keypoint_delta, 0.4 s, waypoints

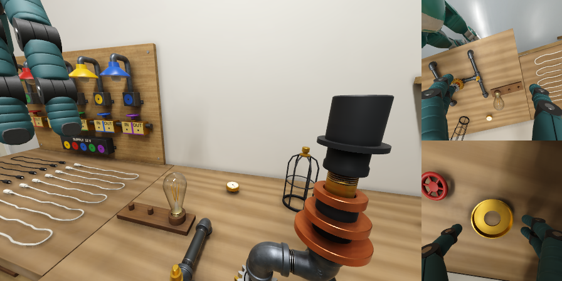R 631 268 223, -1 100 0, 100 1 -2, 104, tips 0 -61 145, 12 60 147, -12 60 147. L -163 12 139, 0 100 0, -81 0 59, 126, tips 0 76 145, 12 -74 147, -12 -74 147. Base. Head -4 16. Camera 312, 0 28 96, 100 0 0

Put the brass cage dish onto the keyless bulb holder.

R501515503500501500500500499t500500501i500500500m500500500 L500500500t500499500i500500500m500500500
